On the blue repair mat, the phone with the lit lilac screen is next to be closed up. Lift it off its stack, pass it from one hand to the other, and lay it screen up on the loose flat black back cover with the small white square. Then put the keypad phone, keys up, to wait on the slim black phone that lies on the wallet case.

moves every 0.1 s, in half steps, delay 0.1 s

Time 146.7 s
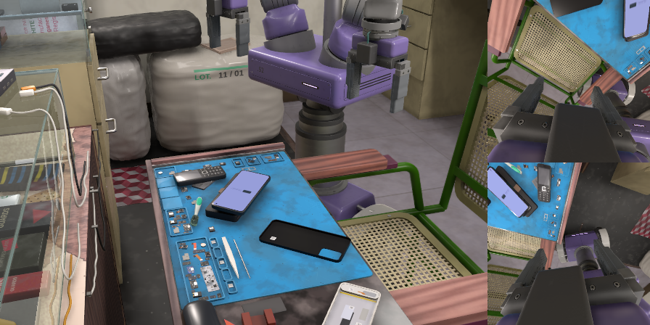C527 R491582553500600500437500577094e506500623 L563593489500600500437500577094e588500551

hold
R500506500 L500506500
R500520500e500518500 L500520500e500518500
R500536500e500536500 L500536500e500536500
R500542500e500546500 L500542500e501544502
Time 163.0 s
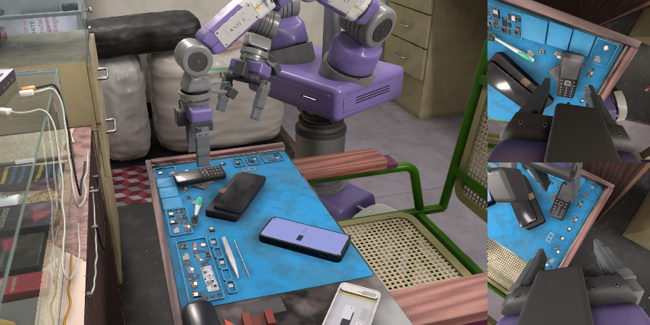C527 R494620548471587460419500559093e532512615 L472634517498600500466500594070e533538544

L500548500497500500500
L500546500
L498536501
L500526497
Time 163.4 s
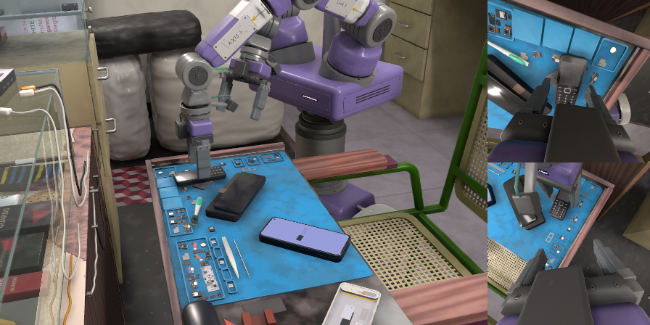C527 R494620548471587460419500559093e532512615 L472641517498600498466501594070e530543543

L500512497
L500504500
hold
L500500500500500500460
hold
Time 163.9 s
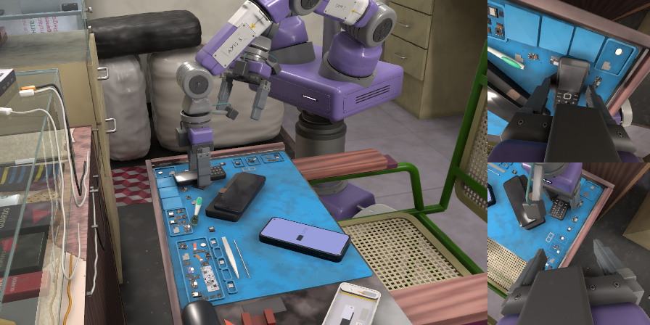C527 R494620548471587460419500559093e532512615 L472646517498600498466501594070e530545543

hold
hold
hold
hold
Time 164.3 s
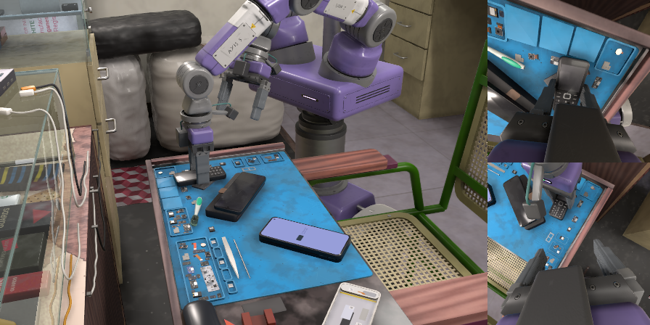C527 R494620548471587460419500559093e532512615 L472646517498600498466501594048e530545543

hold
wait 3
L500472500
L502444499500498500500
L512434489500488500500
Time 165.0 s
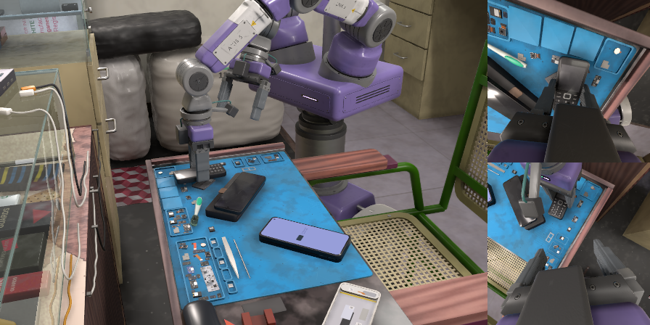C527 R494620548471587460419500559093e532512615 L472642516498600498466501594048e530544543

L524446478503476500500
L531470468503468500500
L536490465503464500500
L536500465503464500500
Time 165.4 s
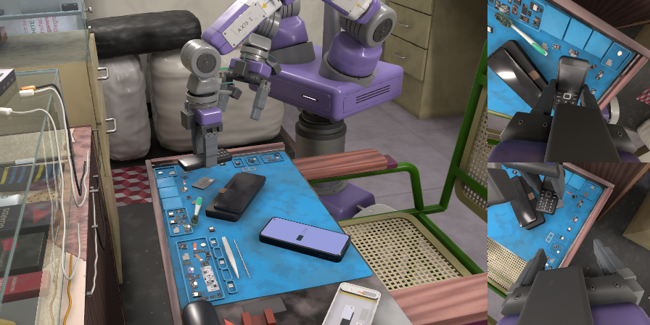C527 R494620548471587460419500559093e532512615 L477633512498600499450500586048e535537543

L538500463503464500500
L538500463501464502500
L536500465501462502500
L536500465503462500500
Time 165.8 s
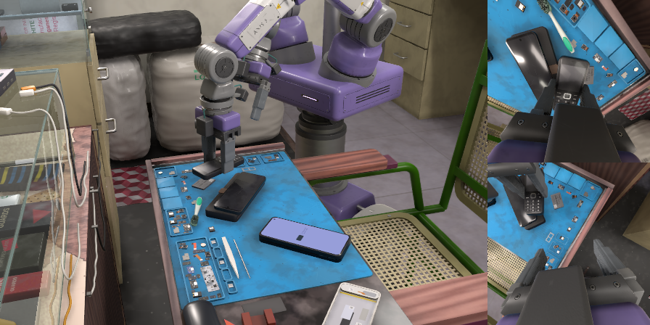C527 R494620548471587460419500559093e532512615 L485633504497600500428498570048e539536540

L535500463504464502500
L537500462504464502500
L535500466501466502500
L528500473500472500500
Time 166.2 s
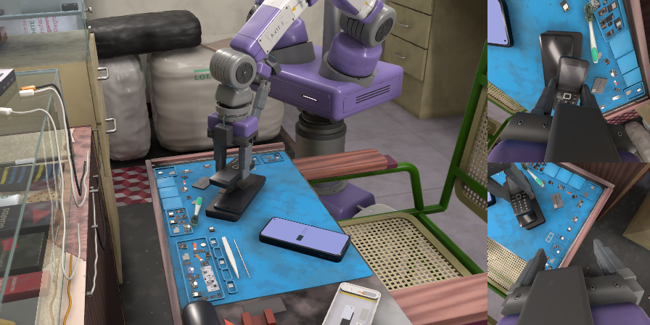C527 R494620548471587460419500559093e532512615 L493634496496600502412495547048e543536538

L521500481500480500500
L509500489
L502498496501496502500
hold
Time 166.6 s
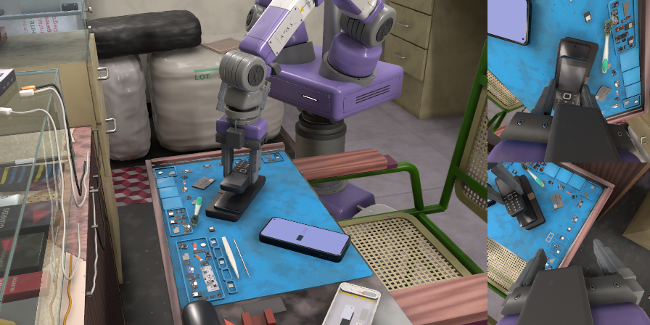C527 R494620548471587460419500559093e532512615 L497634492495600502407495536048e545536536

L501500502500500500500
L500500500
hold
hold
hold
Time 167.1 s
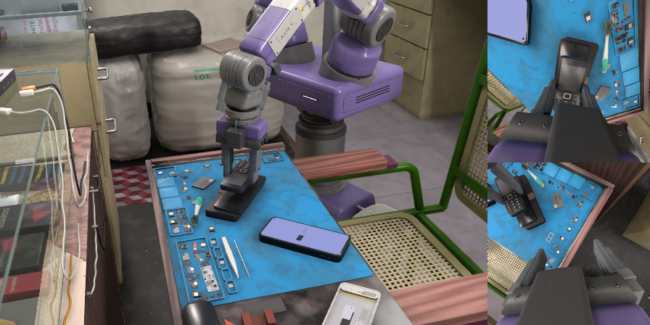C527 R494620548471587460419500559093e532512615 L497634492495600502407495536048e545536536

L500520500500502500500
L500538497
L502536496500502500500
L500522497500502500522
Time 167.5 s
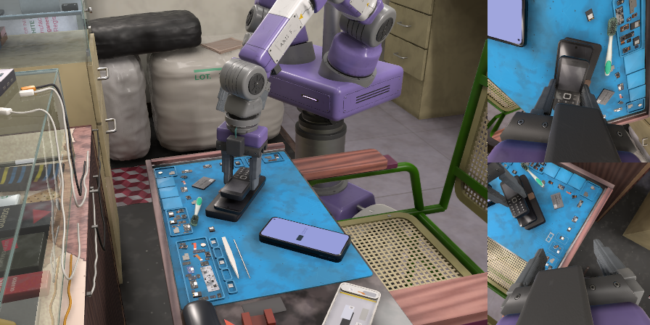C527 R494620548471587460419500559093e532512615 L497639492495600502407495537048e545539535

L500510500
L500504500
hold
hold
